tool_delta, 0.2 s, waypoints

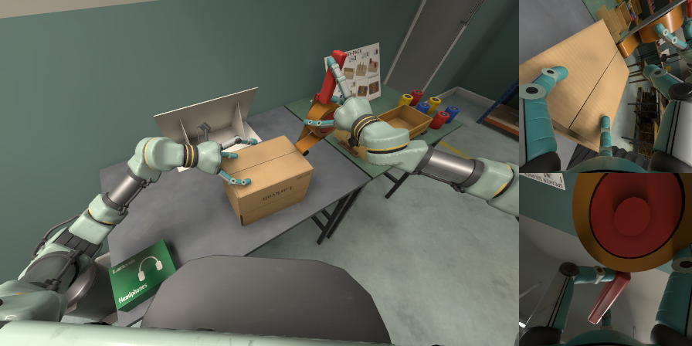R 209 312 548, -25 7 96, -95 -21 -24, 124, tips 0 7 128, 82 52 139, -91 54 132. L -48 451 430, 82 45 36, 42 -89 16, 117, tips 0 67 146, 57 -35 147, -57 -33 147. Base. Head 3 50. Camera 687, 0 77 64, 100 0 0

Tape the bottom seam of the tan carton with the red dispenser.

R511564489500497483495t500512486i495483507m501486506 L499490504502500498518t500500500i505485496m495482495 B500501499 E499500
